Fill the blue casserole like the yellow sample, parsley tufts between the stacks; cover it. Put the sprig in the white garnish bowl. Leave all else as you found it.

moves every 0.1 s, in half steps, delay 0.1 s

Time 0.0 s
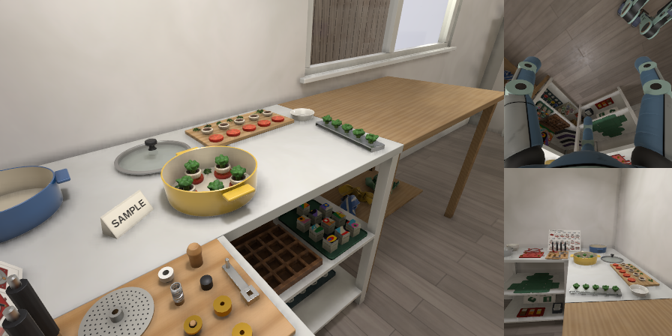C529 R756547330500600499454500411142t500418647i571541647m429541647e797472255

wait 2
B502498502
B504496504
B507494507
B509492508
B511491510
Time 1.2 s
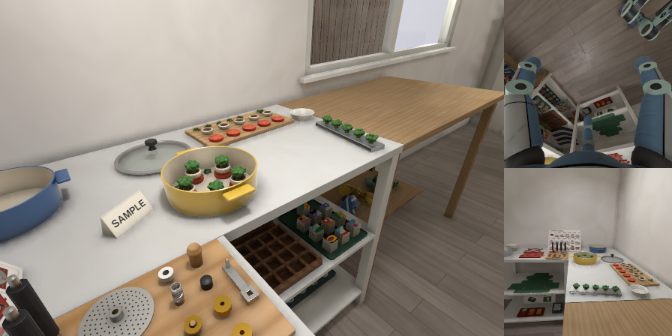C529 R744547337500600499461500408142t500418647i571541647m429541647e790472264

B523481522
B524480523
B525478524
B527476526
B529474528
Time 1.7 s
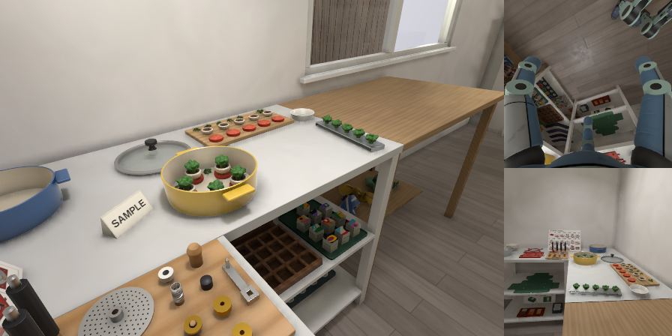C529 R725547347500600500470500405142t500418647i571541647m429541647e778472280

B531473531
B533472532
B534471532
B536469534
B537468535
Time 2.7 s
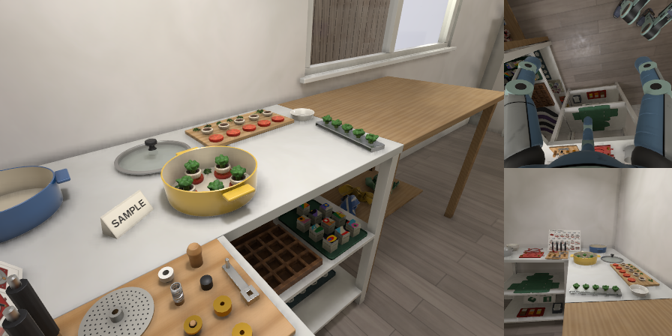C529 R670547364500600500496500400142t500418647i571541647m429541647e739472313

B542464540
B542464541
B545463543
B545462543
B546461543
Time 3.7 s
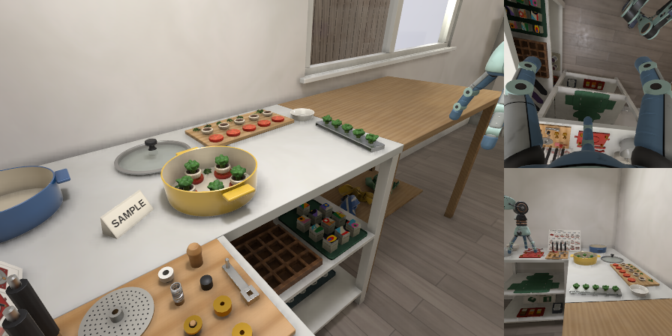C529 R603547364501600500527500404142t500418647i571541647m429541647e688472336

B545462543
B545462542
B545462543
B544463542
B543464541
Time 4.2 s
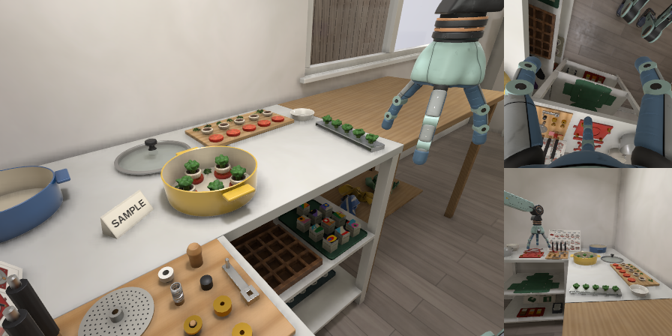C529 R568548356501600500543500410142t500418647i571541647m429541647e656472343

B543464541
B542465540
B541465539
B539467537
B538468536
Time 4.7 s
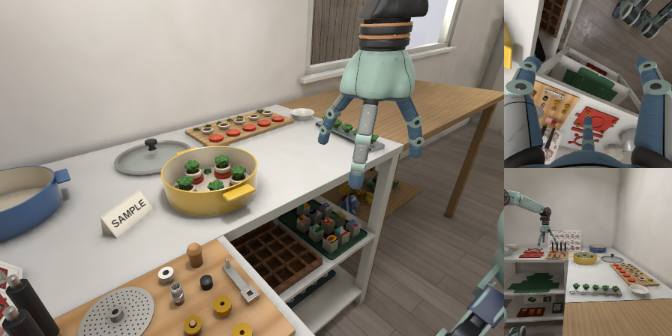C529 R538548343501600500556500417142t500418647i571541647m429541647e626472343

B537468536
B535469535
B534470533
B533471532
B532473530
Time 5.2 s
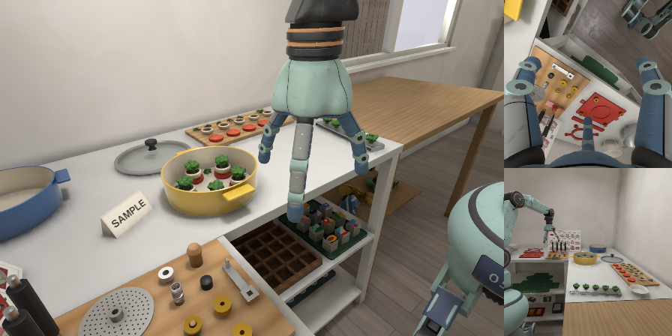C529 R514547329501600500567500426142t500418647i571541647m429541647e601472341

B531474529
B529475528
B527476526
B525478524
B523480523
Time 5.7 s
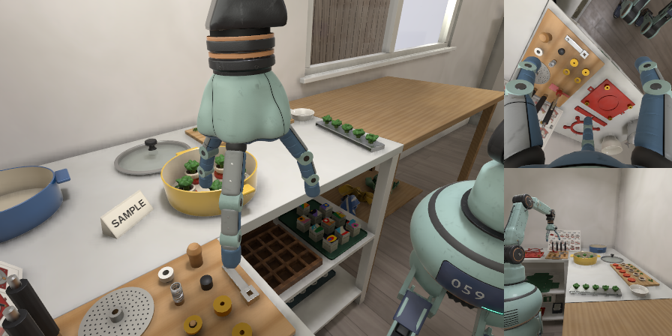C529 R495547315501600500574500433142t500418647i571541647m429541647e580472336

B521482521
B520483519
B518484517
B516486515
B513488513
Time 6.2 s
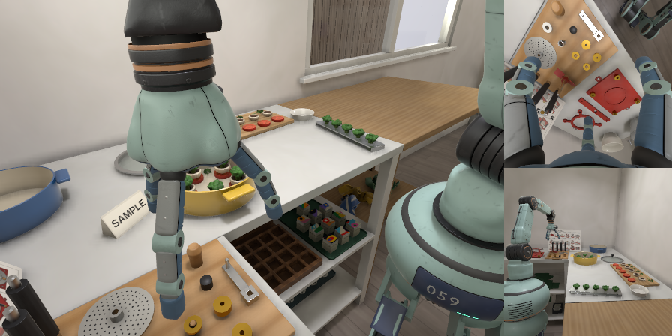C529 R484548303501600500579500439142t500418647i571541647m429541647e566472331

B511489511
B509491509
B507494508
B505496506
B504497503
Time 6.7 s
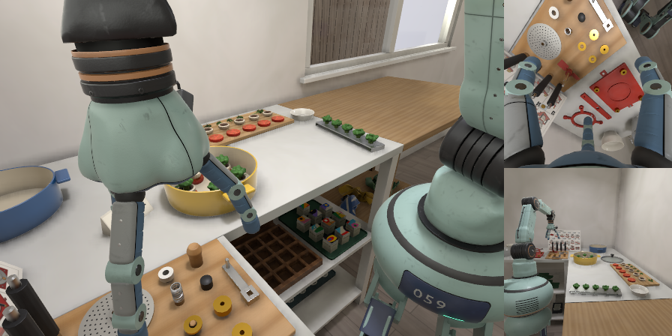C529 R478548298501600500581500442142t500418647i571541647m429541647e559472328

hold
hold
hold
R499502517500502500500t500505500i495497500m505497500
R493504539500506500500t500512500i490494500m510494500
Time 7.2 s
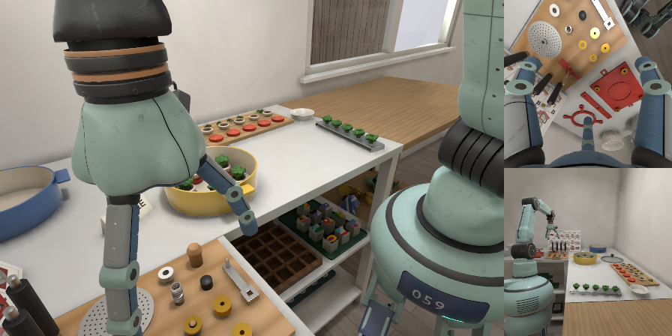C529 R478547298501600500581500442142t500418647i571541647m429541647e558472327

R488502568500510500500i490494500m510494500
R483500595500514500500t500509499i491495499m509495499
R481500608500518500500t500506500i491495500m509495500
R483500606500518500500t500506500i490495500m510495500
R482500605503520501500t500506500i490494500m510494500
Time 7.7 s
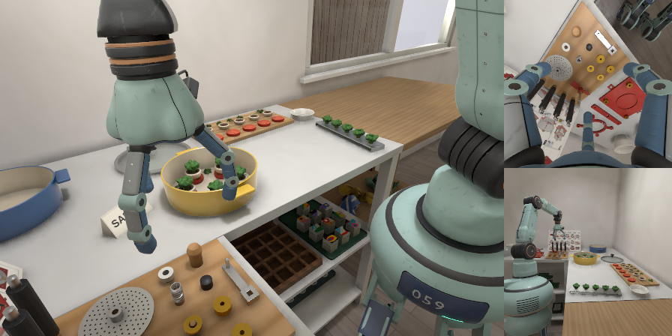C529 R474548320501600499574499432114t500433647i555532647m445532647e558470333

R481502608503522501500t500507500i490494500m510494500
R481502608502522499500t500507500i490494500m510494500
R483500606500522500500t500508500i490494500m510494500
R483500606501524502500t500508500i490494500m510494500
R483500606503524501500t500509500i490494500m510494500
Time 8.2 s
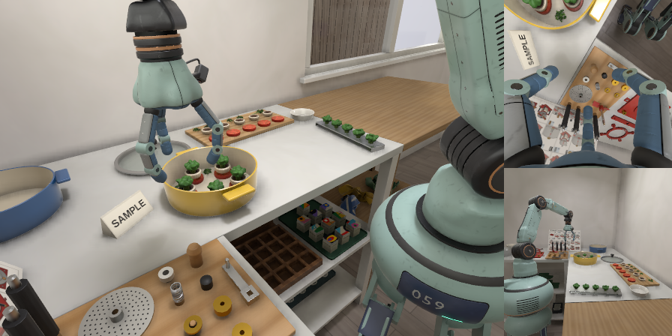C529 R468548350501600499558499418084t500444647i541523647m459523647e554471341

R482500605503524501500t500509500i489494500m511494500
R481500608503526501500t500511500i495497500m505497500
R482500609500526500500t500512500i495497500m505497500
R481500608500524500500t500512500i497498500m503498500
R481500608503522501500t500502500i495497499m505497499
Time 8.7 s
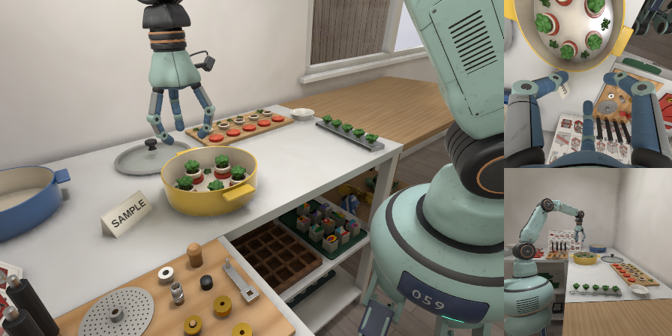C529 R463548380500600499537499407057t500460647i530517647m470517647e546474352

R481500608503524501500t500511497i483490494m517490494
R483502606500524500500t500505499i495497498m505497498
R483502606501520502500t500514496i487493495m513493495
R483504606501520502500t500499501i509505503m491505503
R484510604500520500500
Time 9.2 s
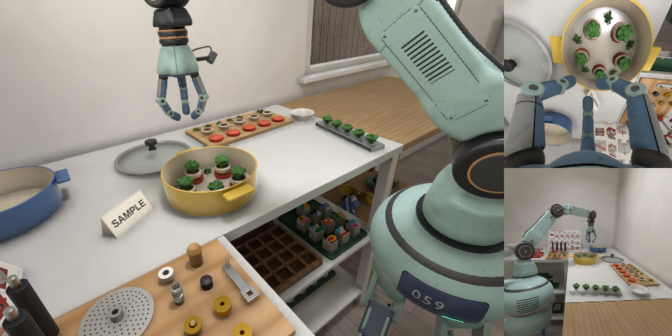C529 R458548410500600500516500401029t500473644i517510643m483510643e536484368

R483520599502516499500
R484528592503514501500
R489534563501510502500
R494534532500506500500
R497520511
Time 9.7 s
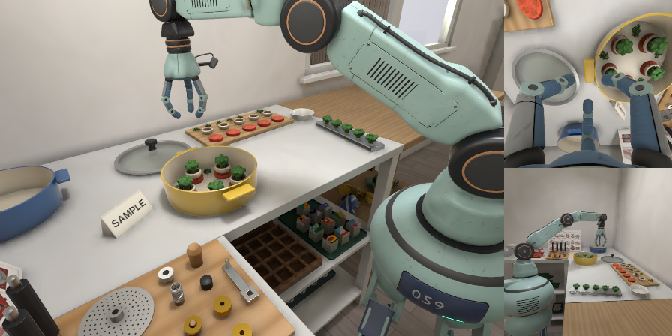C529 R454555432500600500503500400047t500468646i528516647m472516647e527500386

R498508501
R499502498501500502500
hold
hold
R500500500
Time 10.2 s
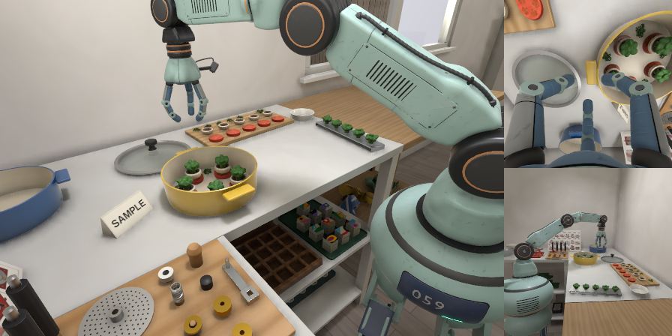C529 R454557433500600500502500400048t500468646i528516647m472516647e527501386

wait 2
R503500501
R507500500 B502498500
R512500500 B503496500
R512500500 B504494500
R517500501 B506492500
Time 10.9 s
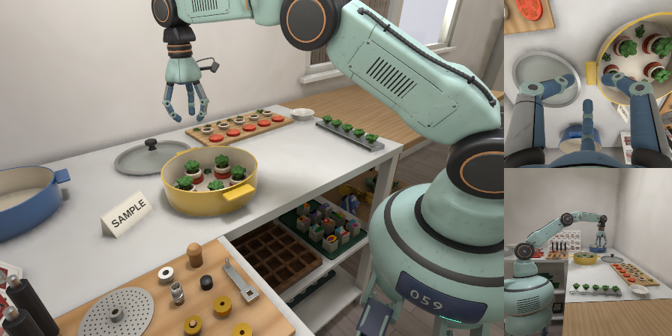C529 R454557433500600500502500400048t500468646i528516647m472516647e527499386

R523500500 B507491500
R525498499 B508489500
R529500501 B509488500
R529500501 B509488500
R528500499 B509489500
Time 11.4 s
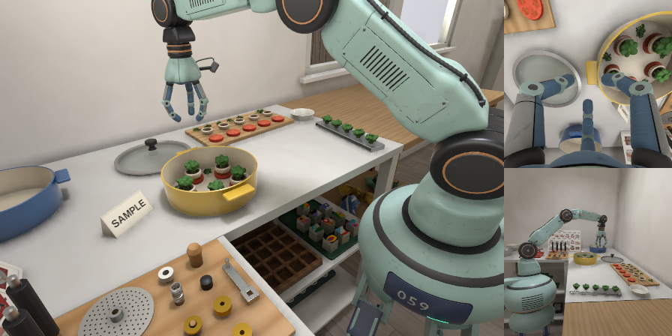C529 R454557433500600500502500400048t500468646i528516647m472516647e525492383

R529500501 B508489500
R529500501 B508489500
R524500501 B508489500
R523500500 B507491500
R519498500 B505493500
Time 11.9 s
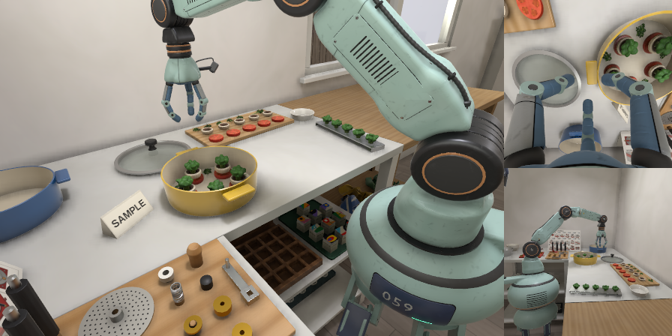C529 R453557433500600500502500400048t500468646i528516647m472516647e522486380

R514498501 B504495500
R510500501 B503496500
hold
R502500499
hold
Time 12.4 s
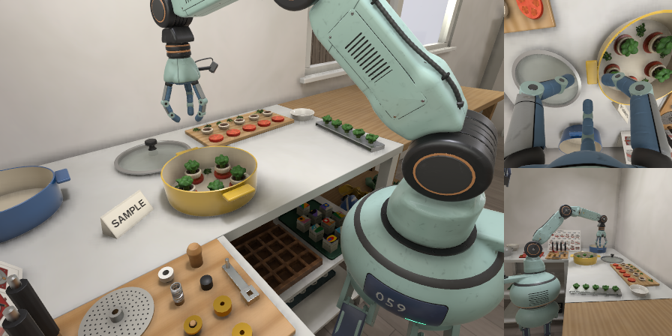C529 R453557433500600500502500400048t500468646i528516647m472516647e521484379

hold
hold
R498508501501514502500
R497514502502526503500
R485510507502532503500
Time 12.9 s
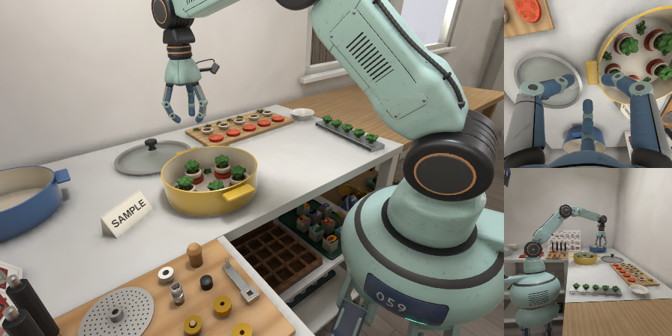C529 R453558433499600501495501400048t500468646i528516647m472516647e521483378

R472504512500536504500
R469502514500536504500
R469502514500536504500
R471500513500536504500
R472500512500536504500
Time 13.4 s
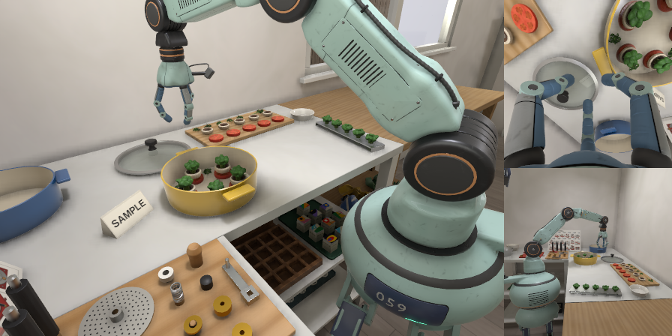C529 R446559436496600502462501408048t500468646i528516647m472516647e518488381

R474500511501538506500
R474500511500536507500
R475500513499536506500
R477500512499536506500
R476500510499536506500
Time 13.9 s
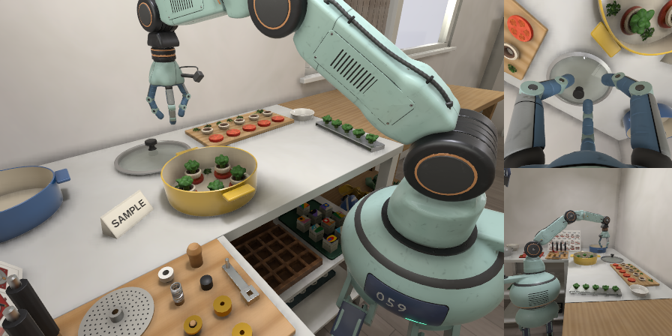C529 R439559439492600504432498427048t500468646i528516647m472516647e514493385

R476500510499536506500
R477502512500536507500
R477502512500536507500
R476502510499536506500
R474502511497536507500
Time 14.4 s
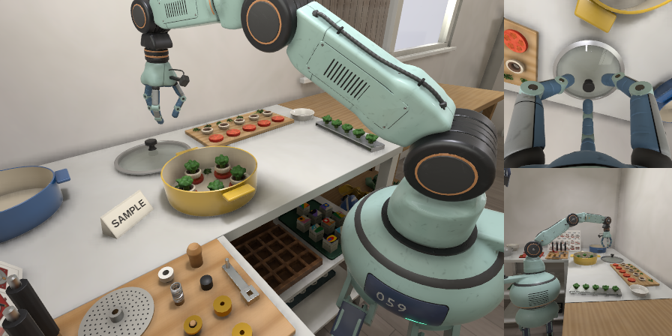C529 R432559442489599507411493454048t500468646i528516647m472516647e511499388

R476504510497536507500
R477504512498536508500
R476506510499536510500
R476508510499534510500
R478510511497534511500
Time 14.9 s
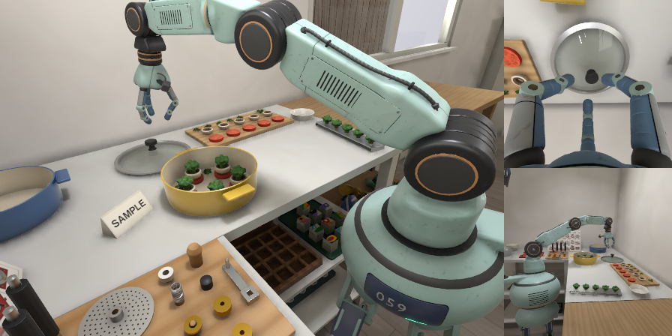C529 R425560445485598509402486488048t500468646i528516647m472516647e507507391

R478512511497534511500
R478514511497534511500
R477518509497536511500
R480524510495536510500
R482528509494536509500
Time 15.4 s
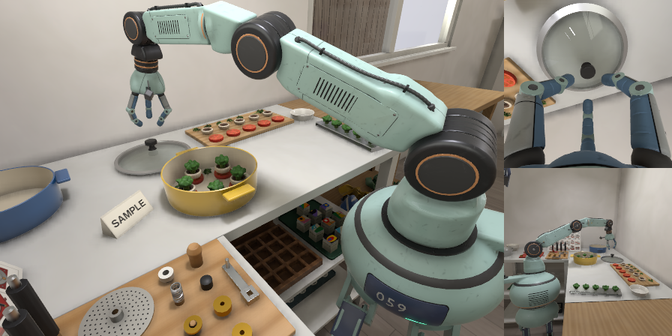C529 R419565448479597513405477521048t500468646i528516647m472516647e505512393

R485532507493534507500
R487534506493532504500
R493530504494526501500
R497526502496518500500
R500514500498510501500
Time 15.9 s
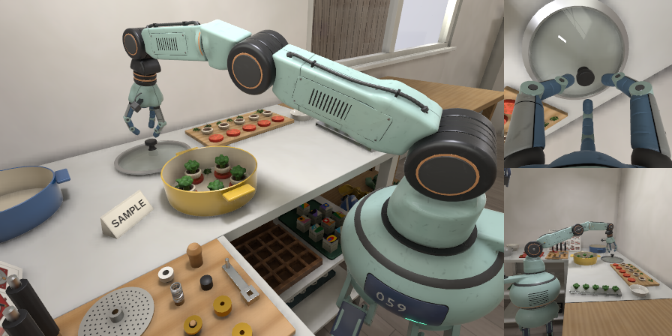C529 R416573450479597513416475549048t500468646i528516647m472516647e502519395

R499506498
hold
hold
hold
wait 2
R497510511
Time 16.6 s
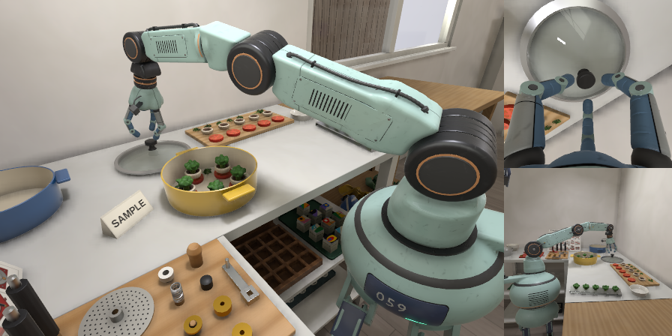C529 R416574449479597513418475551048t500468646i528516647m472516647e502519395

R494522518498498501500
R495534515
R499540506499500498500t500504500i496498500m504498500
R500532500
R500522500t500504500i496498500m504498500
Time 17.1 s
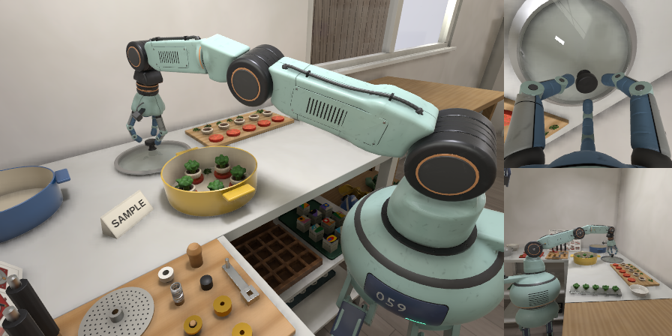C529 R415582452479597512417476551044t500470646i526515647m474515647e501527398

R500512500t500504500i496498500m504498500
Rt500504500i496498500m504498500
R500502500t500504500i496498500m504498500
R500502500t500504501i500500499m501500500
Rt500504501
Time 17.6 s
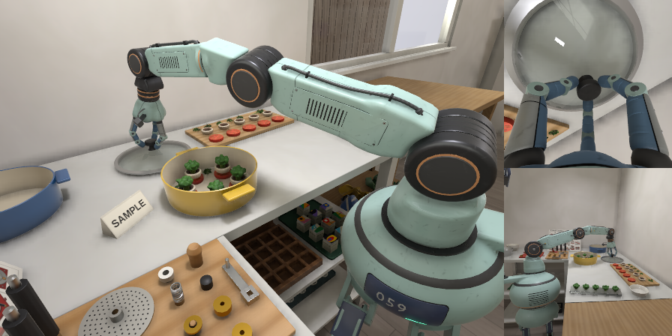C529 R415584452479597512417476551035t500475646i522513647m478513647e501526397

Rt500504498i492495497m508495497
Rt500513493i479488490m521488489
Rt500517491i474485487m525485486
Ri476487487m524487486
Rt500517491i476487487m524488486
